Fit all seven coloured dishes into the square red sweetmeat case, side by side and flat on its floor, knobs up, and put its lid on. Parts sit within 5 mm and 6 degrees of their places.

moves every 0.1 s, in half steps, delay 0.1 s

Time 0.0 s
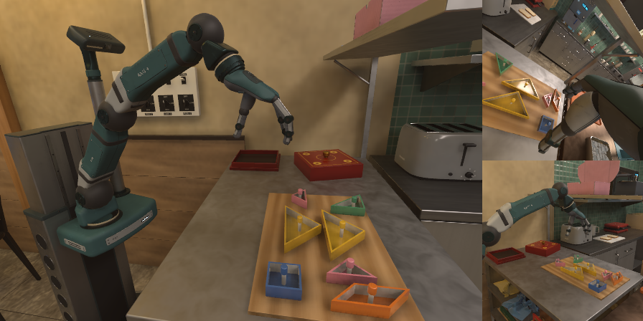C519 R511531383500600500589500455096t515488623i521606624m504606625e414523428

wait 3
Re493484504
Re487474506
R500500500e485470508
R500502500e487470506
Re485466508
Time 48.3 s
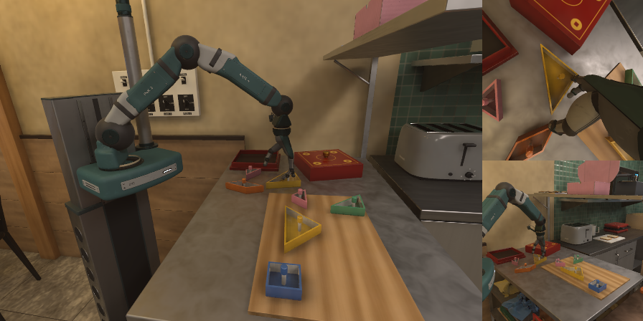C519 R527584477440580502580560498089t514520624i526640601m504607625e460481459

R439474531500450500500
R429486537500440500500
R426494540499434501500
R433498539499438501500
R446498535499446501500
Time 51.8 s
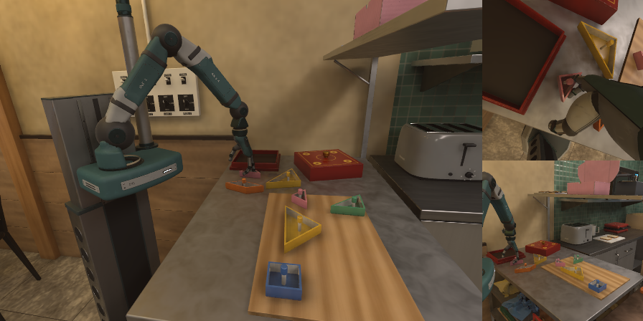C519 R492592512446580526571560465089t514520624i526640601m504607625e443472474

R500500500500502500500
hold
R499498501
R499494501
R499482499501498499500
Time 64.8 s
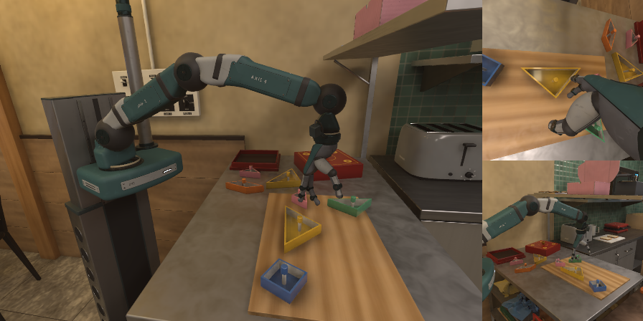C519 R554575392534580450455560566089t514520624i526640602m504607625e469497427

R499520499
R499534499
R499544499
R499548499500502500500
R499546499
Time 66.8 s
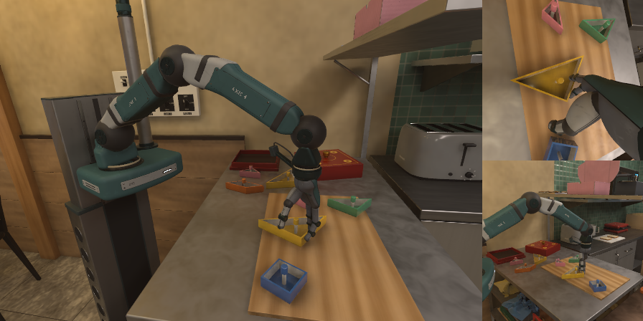C519 R525590384443580481576560525089t514520624i531639603m501608624e462491418

R463500531501584501500i499501499m501499500
R471500537500586500500
R475500541500584500500m501498501
R482500540500576500500i497501499
R490500533500564500500
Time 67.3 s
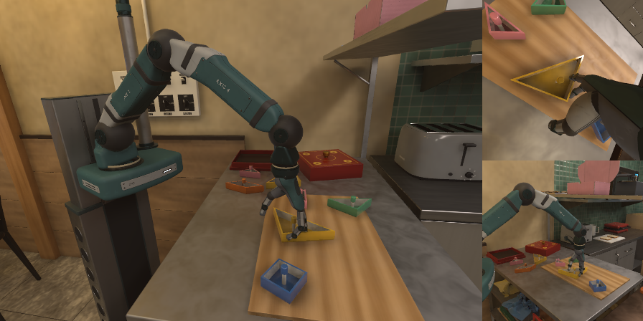C519 R517590396446580526572560465089t515520624i531639602m501608625e456483421

R495500524500546500500i499501499
R498500515501528501500
R500500508501514501500
Ri499500500
hold
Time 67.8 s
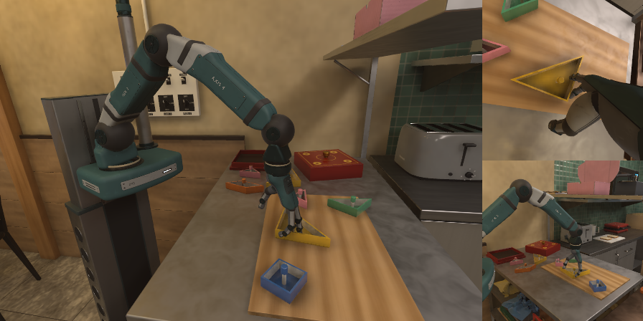C519 R517590400454580538562560449089t515520624i531639602m501608625e454481423

R500500500500500500500m500499500
hold
R500500503500504500500
R498500504500508500500m501499500
R498500507500514500500
R501500510500518500500m501499500
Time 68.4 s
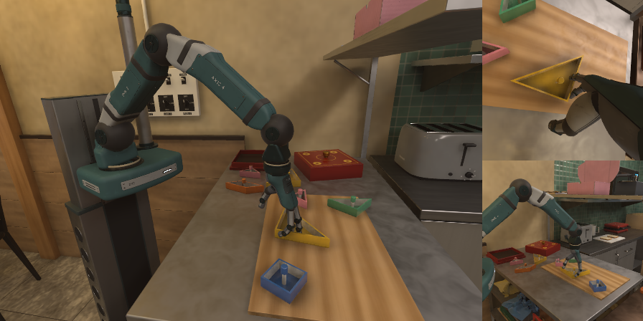C519 R517590400456580540560560446089t515520624i531639602m500608625e454481423

R501496510500516500500i499500500
R498492507500512500500
R497478503500504500500
R497462500500496500500i499501499
R499450501500484500500m501500500
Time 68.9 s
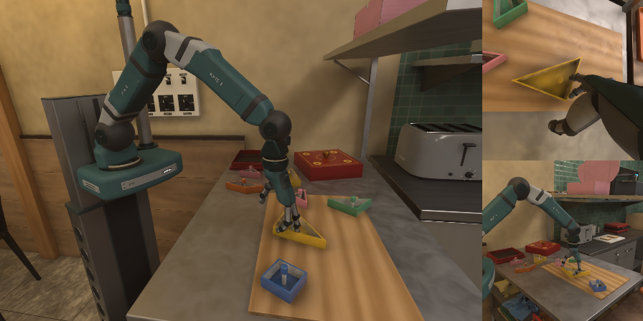C519 R517586402460580544554560441088t515520624i531638602m501608624e453479424

R501448507500472500500
R509456516500454500500
R514472522501434501500
R523486525501420501500
R530494527500412500500
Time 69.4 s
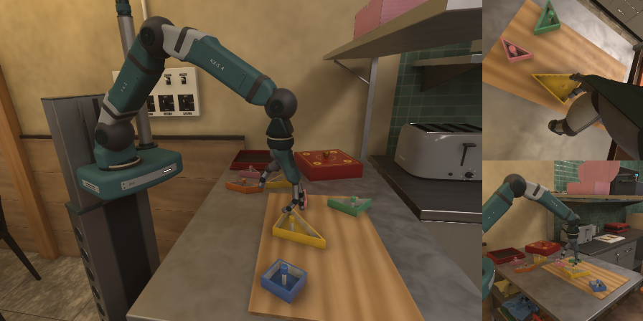C519 R518576405445580523574560469089t515520624i530639602m501608624e450476427

R538498527500408500500
R544498525500406500500
R554500527500406500500
R561500529500406500500
R566500535500408500500
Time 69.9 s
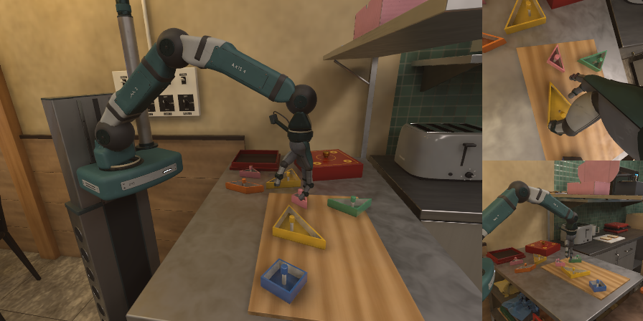C519 R531575411447580473571560536089t514520624i530639602m501608624e459482432

R572500538500408500500
R570498539500414500500
R565498536500424500500
R548500529500444500500
R532500520500464500500
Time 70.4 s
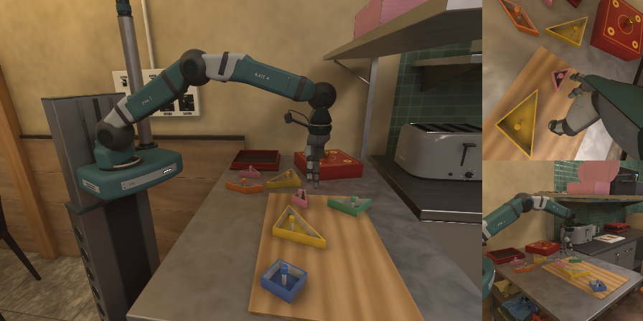C519 R550574419481580443525560576089t514520624i530639602m501608624e470494438

R517500509500482497500
hold
R500498500500500500500
hold
hold
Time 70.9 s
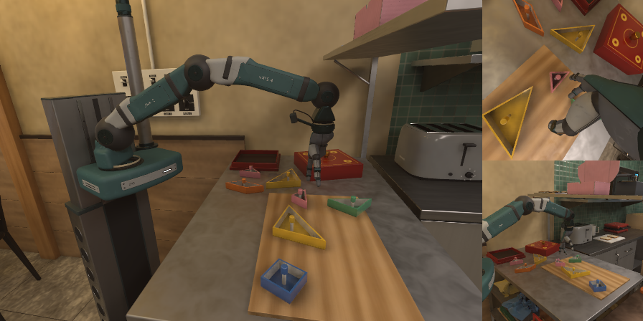C519 R554574421488580441516560578089t514520624i530639602m501608624e472498439

hold
hold
hold
Ri496501499m503499501
hold
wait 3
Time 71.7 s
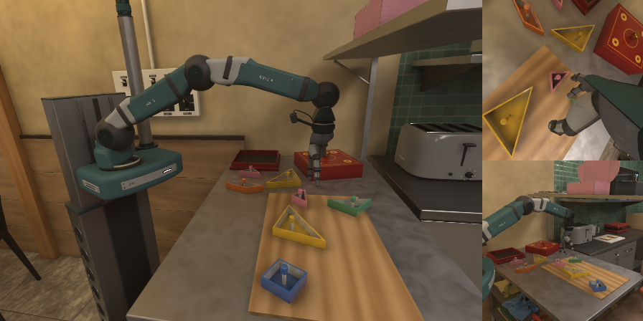C519 R554574421488580441516560578089t514520624i526640601m504607625e472498439

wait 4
R491504502
R484512503
R479524503
R479536503
R484544503
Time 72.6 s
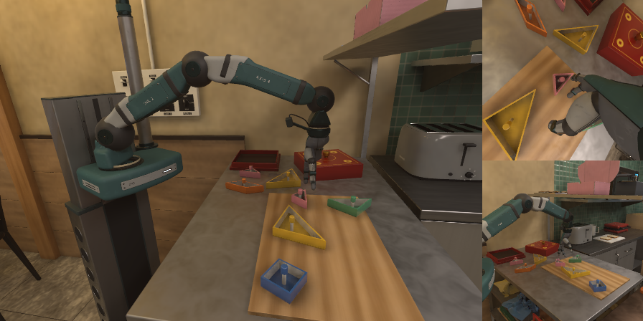C519 R550579422488580441516560578089t514520624i526640601m504607625e470495440

R489548502
R493542501500502500500
R494532500500508500500
R489518502500522500500
R480508505500538500500
